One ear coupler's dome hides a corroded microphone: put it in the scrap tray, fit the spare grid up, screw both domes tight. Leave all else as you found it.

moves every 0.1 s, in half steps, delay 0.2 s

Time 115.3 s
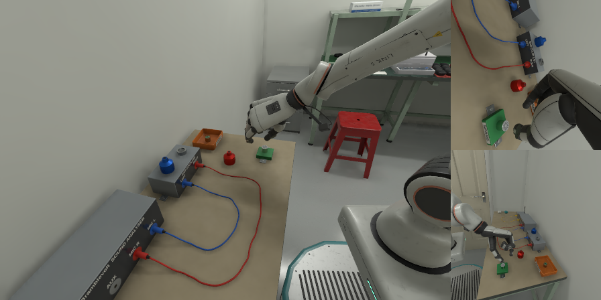C536 R526606414488586549402498480023t521535677i522598678m509561605r486557594l469556584e613496320

R518500491
hold
hold
hold
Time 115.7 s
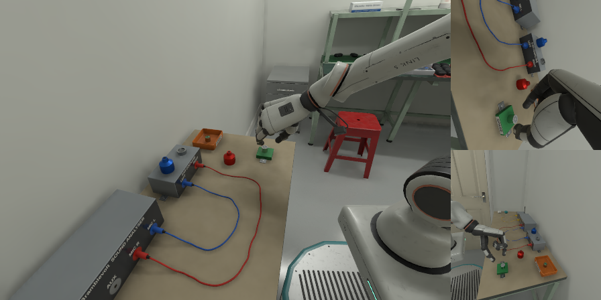C536 R533606410491587549401499483023t521535677i522598678m509561605r486557594l469556584e617497313

hold
hold
R500502500
R499502502
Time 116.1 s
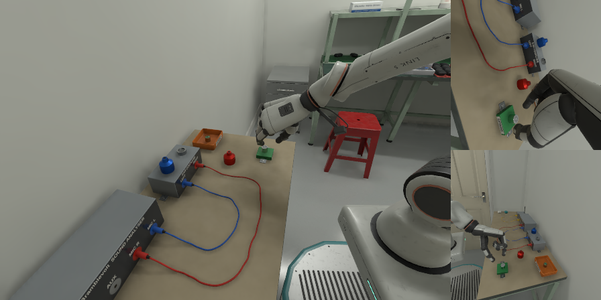C536 R533606410492587549401500483023t521535677i522598678m509561605r486557594l469556584e617497313

hold
hold
hold
R495510506t500502500i500498500
R491520513t500506499i500494499m500500498r500500498l501500499
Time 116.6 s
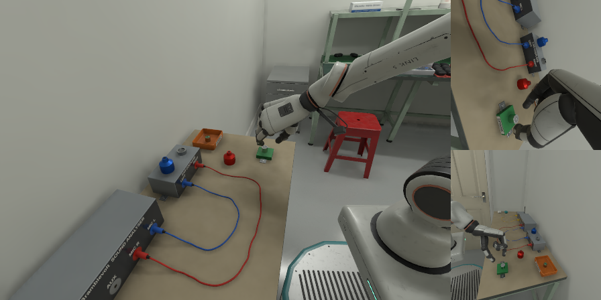C536 R533606410492587549401500483023t521535677i522598678m509561605r486557594l469556584e617497313

R487532520498502499500t500502500i500498500m500501500r499500500l501500500
R488536523r500500501
R492532520r500500501
R497524514t500499500
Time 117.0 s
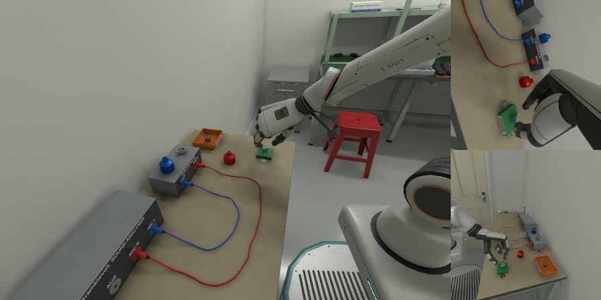C536 R531612414493588548401500484018t521539676i522595678m509562604r485557593l470556584e613496319

R500516509502500501500
R499510506t500503500i499497500
R499504502t500505500i499495500
R500502500i500494500
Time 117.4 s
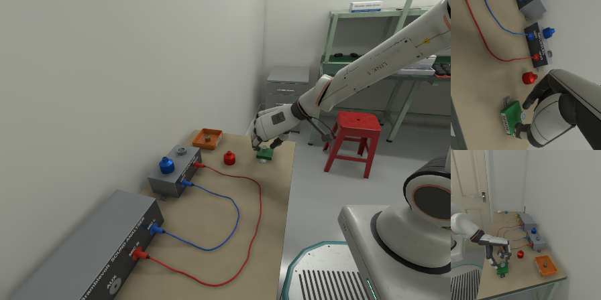C536 R530617417493587548401500484019t521538677i522595678m509562605r486557594l470556584e609495327

R500500500t500504500i501494500
Rt500504500i501494500
Rt500504500i500494500
Rt500504500i500494500
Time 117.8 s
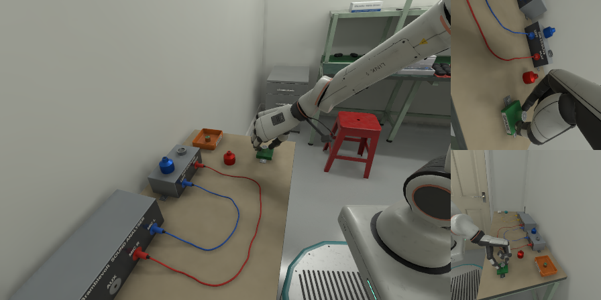C536 R530617417492587548401500484010t521544677i522588679m509562605r486557594l470556584e608495327

Rt500503499i500495498r500500499
Rt501508497i502491496m500500496r500500496l500501497
R500496500t501513496i502488495r500500496l501500496
R494474499i502489497m500500495r500500496l501501496
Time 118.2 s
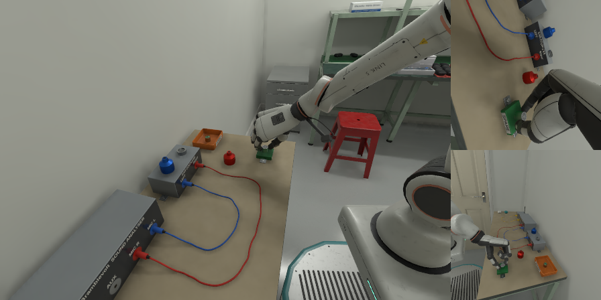C536 R530617417492587548401500484008t521544677i522585678m509562605r486557593l470556584e609495327

R482450495500498500500t501512497m500500496r500500496l501501496
R451442490500492500500m500500496r500501496
R421450486500488500500m500500496r500501496l500501497
R405458482500486500500m500500496r500501496l500501497
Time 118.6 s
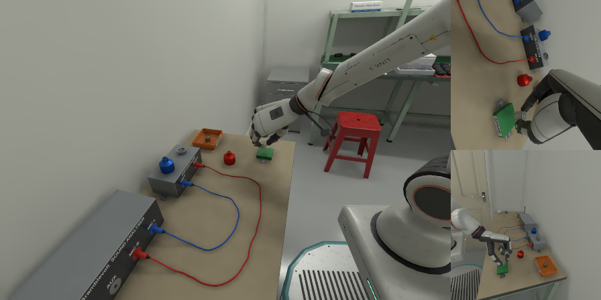C536 R525609416491587548402500482007t521545676i523585678m509563598r486557587l470557578e611495324

R402464481500484500500m500500496r500501496l500501497
R400470480501484503500m500500496r500501496l500501497
R400474480501484503500m500500496l500501497
R400474480499484502500m500501496r499502498
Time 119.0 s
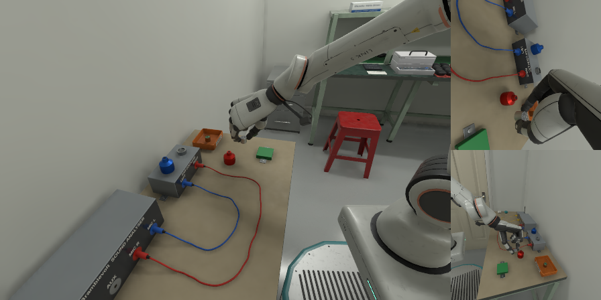C536 R503601412487587547404501471007t521545676i523585678m509563593r486558582l469559574e606495330

R396474480499482502500
R397476481500482504500
R400476480500484504500
R398480479498484504500
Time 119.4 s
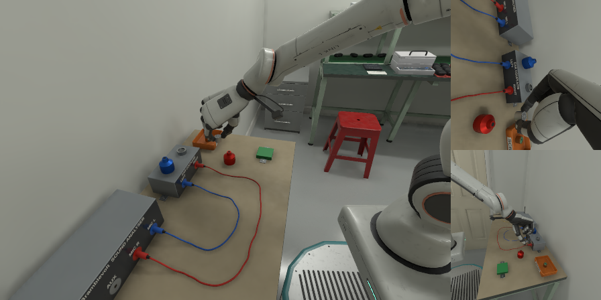C536 R484597408482587545408502461008t521545676i523585678m510564589r486560580l469559572e598496336

R400488480499484502500
R414496483501486503500
R433502486500488504500
R462512491500492504500
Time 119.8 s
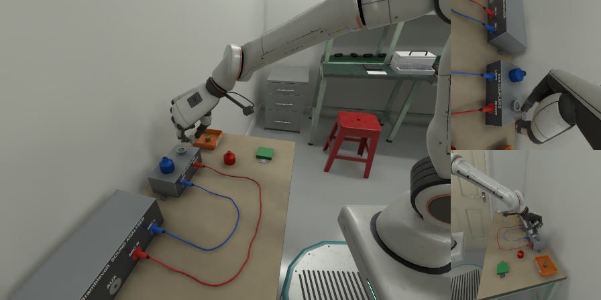C536 R462593403478588543413502451008t521545676i523585678m510564589r486560580l469559572e586499343

R481520497
R494514499
hold
hold
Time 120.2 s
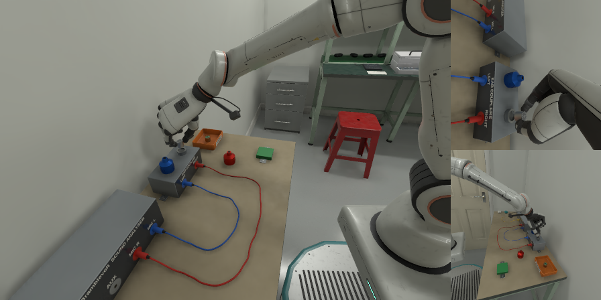C536 R454597402475587542415501447008t521545676i523585678m510564589r486560580l469559572e578502346

hold
hold
hold
R504498500
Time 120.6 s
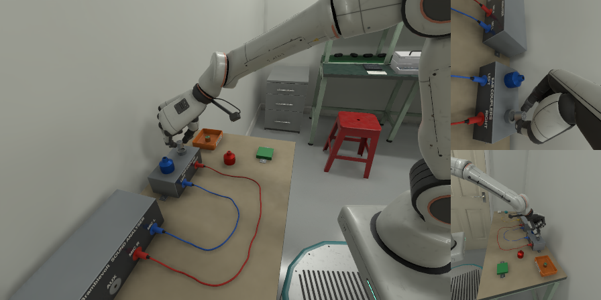C536 R454597402474587542415500447008t521545676i523585678m510564589r486560580l469559572e578502346

hold
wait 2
R501500498
R501504498
R501508498
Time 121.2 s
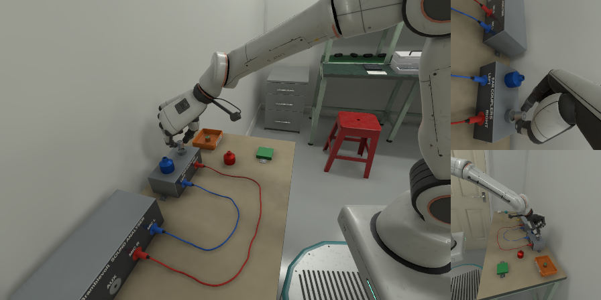C536 R454597402474587542415500447008t521545676i523585678m510564589r486560580l469559572e579502346

R503508499
R503508499
R500508500
R500508500
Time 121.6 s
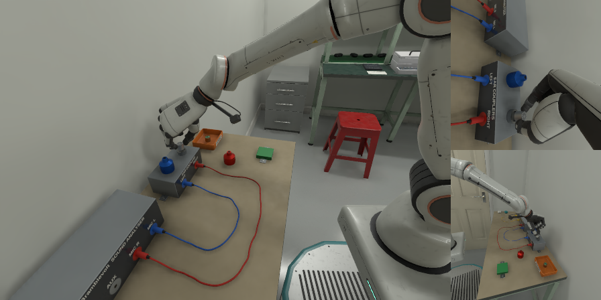C536 R454599402474587542415500447008t521545676i523585678m510564589r486560580l469559572e578503346

R503508499
R503508499
R502510501
Rt502512497r500501499
